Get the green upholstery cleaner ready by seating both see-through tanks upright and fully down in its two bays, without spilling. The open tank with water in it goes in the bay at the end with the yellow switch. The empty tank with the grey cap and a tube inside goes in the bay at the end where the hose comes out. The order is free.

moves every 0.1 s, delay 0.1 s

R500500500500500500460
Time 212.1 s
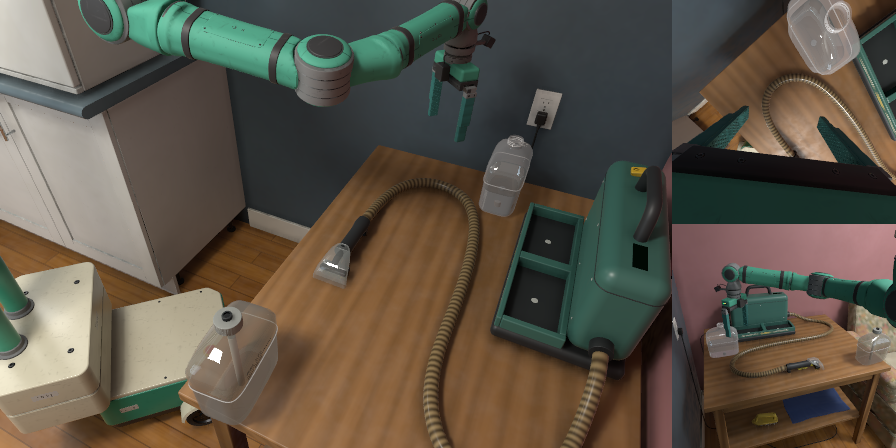C541 R572657522500600500531500405128e496595463

R503499501500500499460
R508499502500501498469
R514498503500504495500
R519498504500507491500
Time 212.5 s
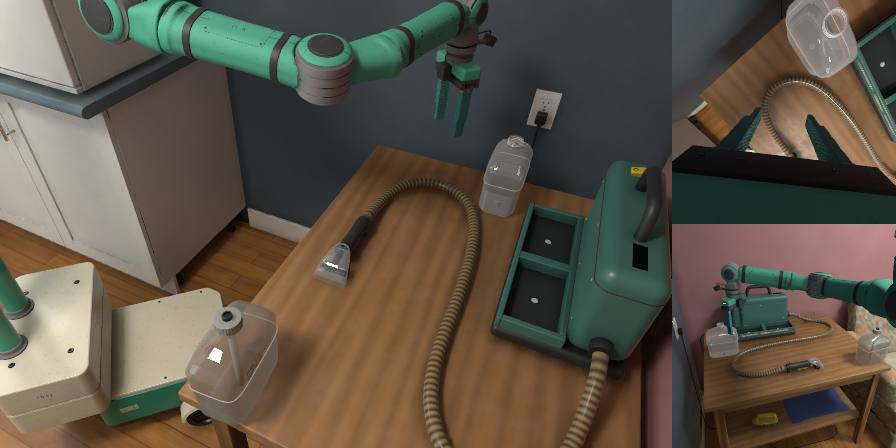C541 R575657523502600500530499405083e496595464

R522497505500509488500
R522497504501510486500
R522498503501511484500
R522498503500511484500e497503494
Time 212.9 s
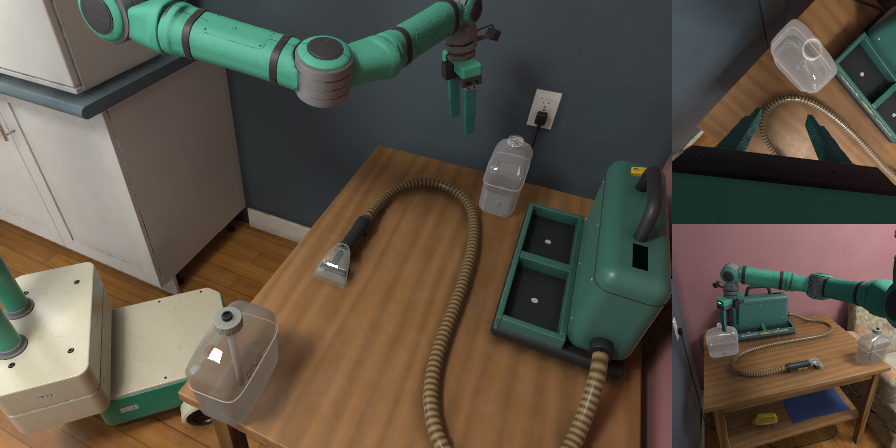C541 R584655524521598499516495401083e496596464

R521497505500510485500e498502497
R521496504500510485500e499504499
R521496503501511485500e499506500
R520496504501511485500e500506502
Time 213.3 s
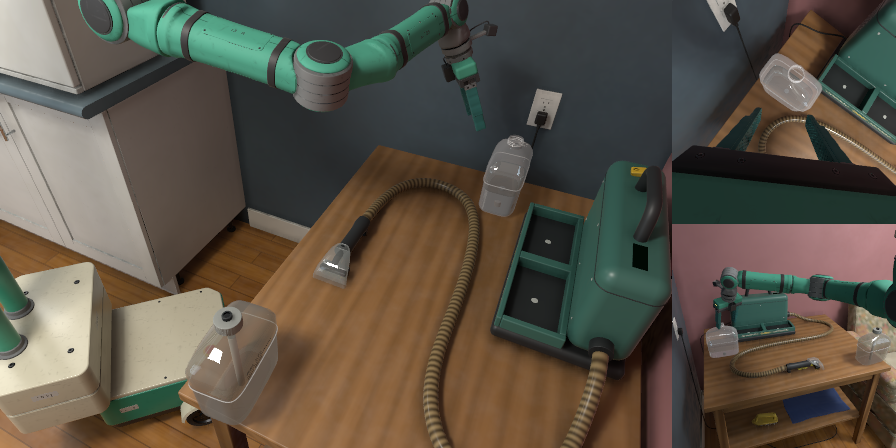C541 R594654526542591493498494400083e495597463

R520496503500510485500
R521496503500510484500
R521497502500510485500
R521499501500509486500
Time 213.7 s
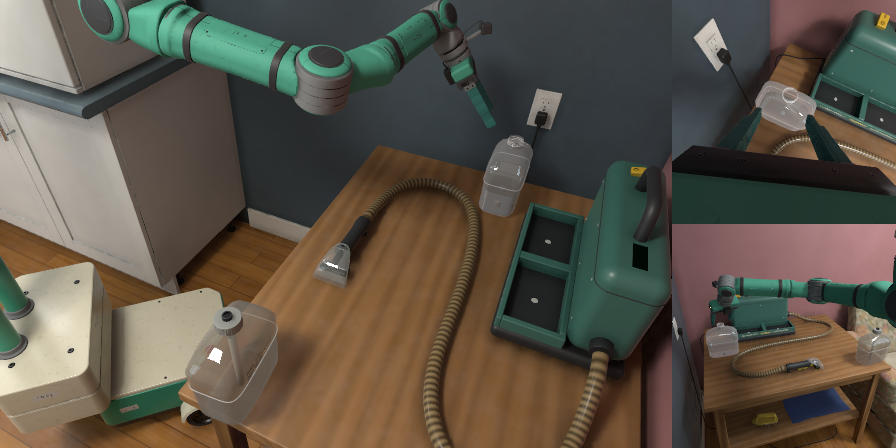C541 R603652527560579486480497402083e495600465

R519502500500507490500
R513504499500504494500
R507504499
R501501497
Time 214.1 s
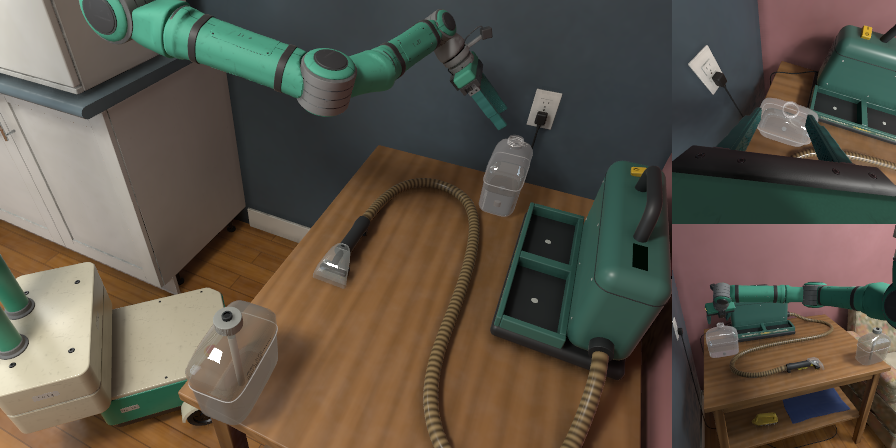C541 R610654527567571480471500404083e497604470

R499501500e500497498
R500500503
R500499504
hold
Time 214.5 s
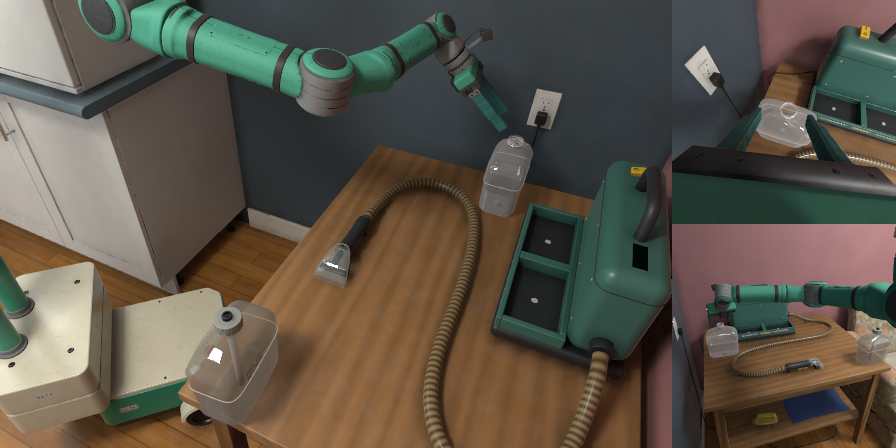C541 R610654527568571480472500404083e496603469

R501501497
R501502491
R505506488
R510512488
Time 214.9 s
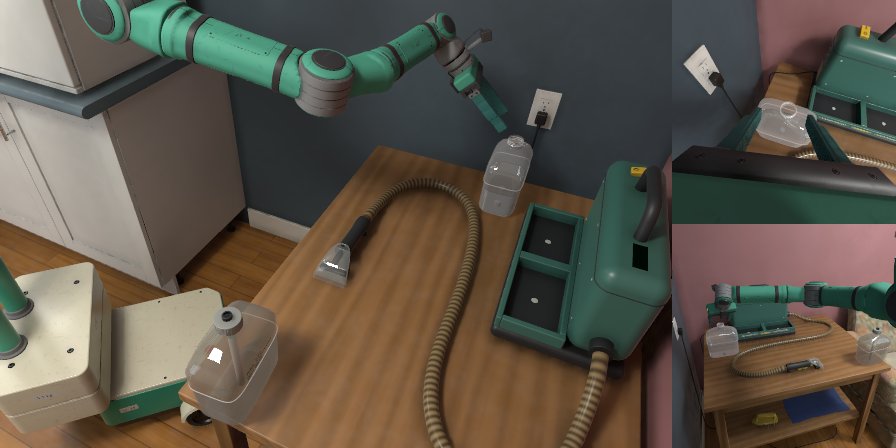C541 R610654526568571480472500404083e496604469

R514517490
R517519492
R516517495
R513513496e502501510
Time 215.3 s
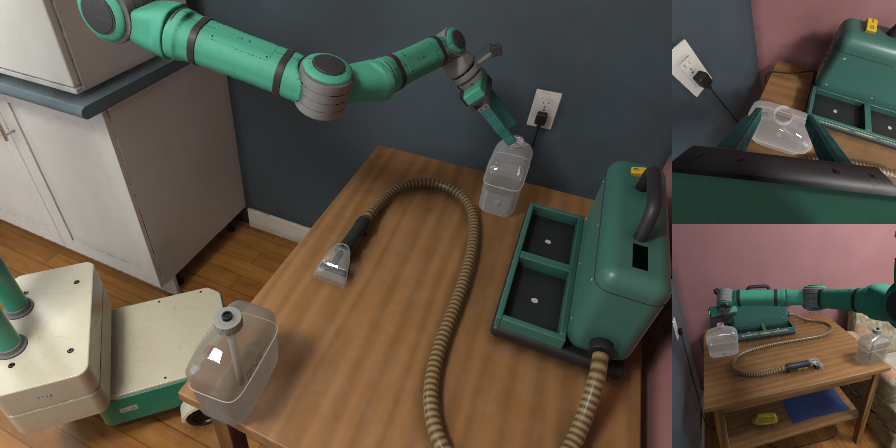C541 R617662521567571480472500404083e496606471

R509509497
R506506499
R503503499
hold
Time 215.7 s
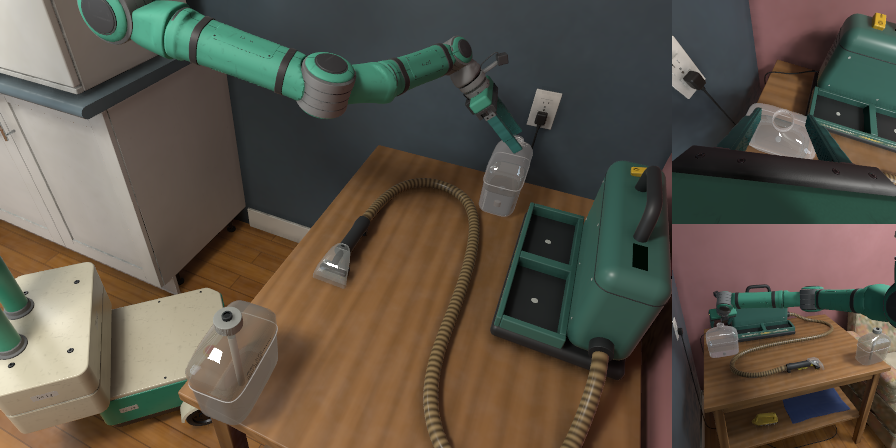C541 R621666520568571480472500404083e496607474

hold
R500500500500501500460
R500500500500501500460
R500500500500500500460
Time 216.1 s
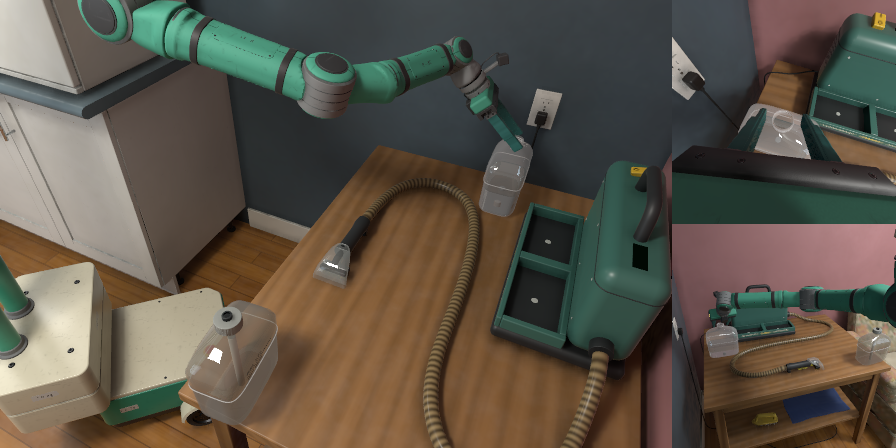C541 R621666520567571480471500404049e497607475

R500500500500500500460
R500500500500500500490
R500500500500500500490
R500499500500500500490
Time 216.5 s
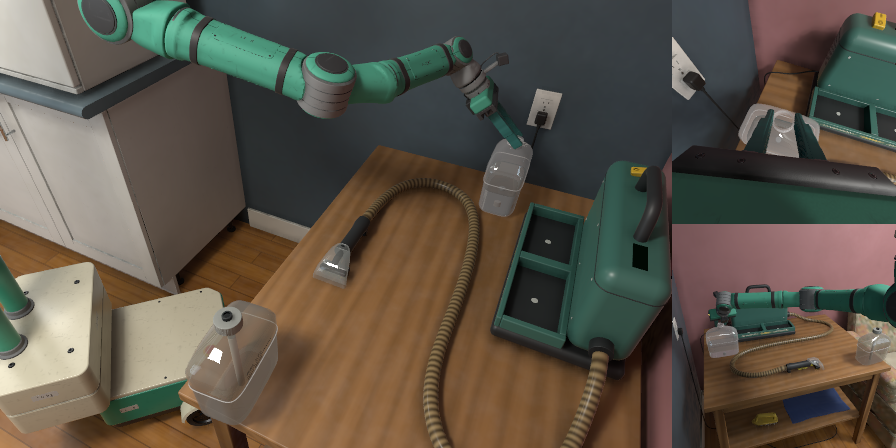C541 R621666520568571480471500404038e497607475

R500496500
R500491500
R500481500
R500470500
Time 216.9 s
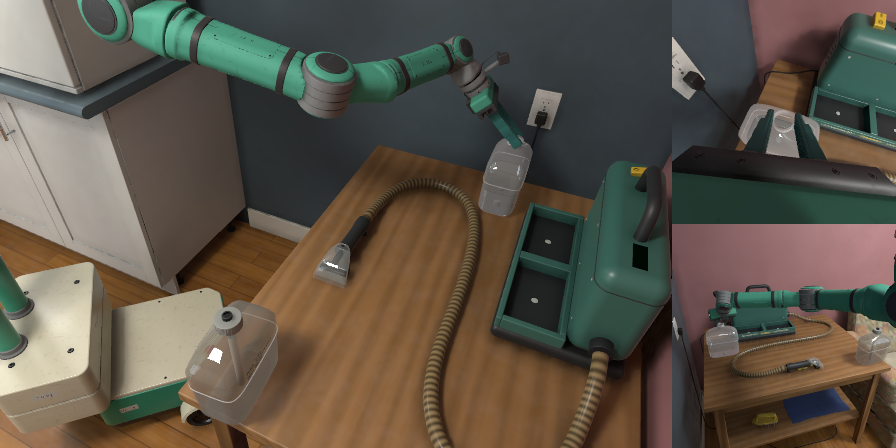C541 R621665520567572480471500404038e497607475

R499461500e502482492
R499460499e502480491
R499465497e501483492
R499473496e500488493
